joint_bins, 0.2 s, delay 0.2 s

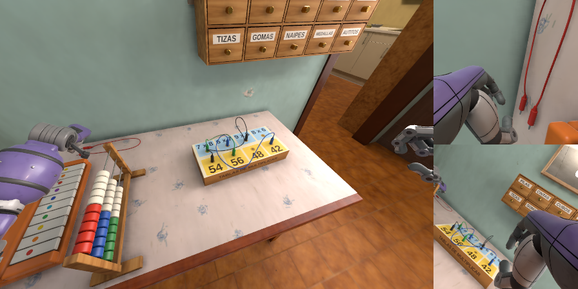R joints 119 113 -84 123 147 -41 -60, 400 -321 258, 38 37 -85, 60 60 53, 11, tips 17 28 107, 18 66 108, 6 43 74, -10 40 66. L joints 51 50 -1 79 14 -55 -11, 562 615 55, 2 67 -74, -100 -4 -6, 12, tips 18 -28 107, 18 -66 108, 6 -44 74, -10 -40 66. Torso joints 345. Base. Camera 191 7 469, 72 7 -69, 9 -100 0

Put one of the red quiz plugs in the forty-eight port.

128 128 128 128 128 128 128 31 128 128 128 128 128 128 128 128 128 128 128 128 130 123 126 120 121 132 131 30 128 128 128 128 128 128 128 128 128 128 128 128 128 128 128 128
